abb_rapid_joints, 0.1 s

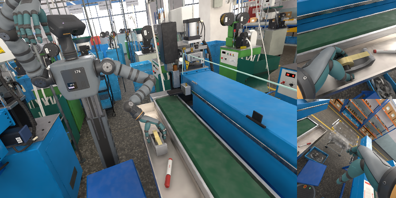R joints 155 4 -98 56 -64 101 -127, 382 20 1425, 0 0 -100, 100 0 0, 96, tips 15 -12 123, 21 106 124, 4 106 125, -13 107 122, -28 104 102. L joints 3 62 -35 121 6 -92 147, 383 363 880, 48 0 -88, 0 -100 0, 68, tips 15 -5 124, 21 -88 126, 4 -88 125, -13 -88 122, -27 -93 108. Torso joints 790. Camera 1048 257 1420, -90 13 -42, 20 97 -14
T_ROB_R: MoveAbsJ [155.0,4.0,-97.6,55.6,-63.7,101.2,-127.4], vmax, fine, tool0;
T_ROB_R: g_MoveTo 96.0;
T_ROB_R: Set_thumb [14.9,-12.0,123.1];
T_ROB_R: Set_index [21.1,105.6,124.2];
T_ROB_R: Set_middle [3.9,106.3,125.3];
T_ROB_R: Set_ring [-12.6,106.7,121.6];
T_ROB_R: Set_little [-28.2,104.3,102.2];
T_ROB_L: MoveAbsJ [3.3,62.5,-34.8,121.3,6.1,-92.2,146.6], vmax, fine, tool0;
T_ROB_L: g_MoveTo 67.8;
T_ROB_L: Set_thumb [14.9,-5.1,124.5];
T_ROB_L: Set_index [20.7,-88.0,125.7];
T_ROB_L: Set_middle [3.9,-87.6,125.5];
T_ROB_L: Set_ring [-12.8,-88.2,121.7];
T_ROB_L: Set_little [-26.8,-93.2,107.6];
Set_torso [790.3];

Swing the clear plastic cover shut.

T_ROB_L: g_MoveTo 66.5;
T_ROB_L: Set_thumb [14.9,-6.2,124.5];
T_ROB_L: Set_index [20.7,-88.2,125.7];
T_ROB_L: Set_middle [3.9,-87.8,125.4];
T_ROB_L: Set_ring [-12.8,-88.8,121.7];
T_ROB_L: Set_little [-27.8,-92.6,107.9];
